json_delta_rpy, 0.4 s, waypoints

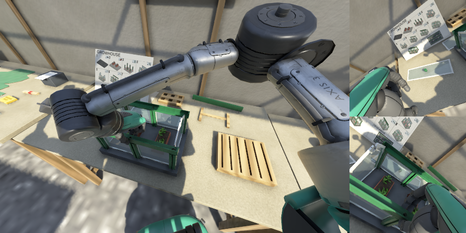R 402 55 170, 0 3 -100, 85 -52 -1, 19, tips 16 28 125, 24 62 126, 7 63 125, -10 43 55, -22 42 51. L 520 441 318, 0 0 -100, -94 34 0, 19, tips 15 -23 124, 15 -70 125, 7 -44 74, -10 -40 66, -21 -39 59. Base. Head -14 37. Camera 141 -21 495, 69 -20 -69, -25 -97 3

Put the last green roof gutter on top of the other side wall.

{"right": {"position": {"x": 5.9, "y": -3.6, "z": -5.7}, "grip": 0.05, "thumb": {"thumb_x": 1.6, "thumb_y": 14.3, "thumb_z": -4.0}, "index": {"index_x": -1.0, "index_y": -10.0, "index_z": -3.0}, "middle": {"middle_x": -0.3, "middle_y": -4.6, "middle_z": -1.7}, "ring": {"ring_x": 0.2, "ring_y": -0.5, "ring_z": 0.0}, "little": {"little_x": 0.6, "little_y": -0.5, "little_z": 0.9}}, "left": {"position": {"x": -0.1, "y": -0.3, "z": 0.2}, "thumb": {"thumb_x": 0.2, "thumb_y": -0.2, "thumb_z": -0.5}, "index": {"index_x": -0.1, "index_y": 0.1, "index_z": 0.0}, "middle": {"middle_x": 0.0, "middle_y": -0.1, "middle_z": 0.2}, "ring": {"ring_x": -0.1, "ring_y": -0.1, "ring_z": 0.1}, "little": {"little_x": 0.6, "little_y": 0.5, "little_z": -0.3}}}
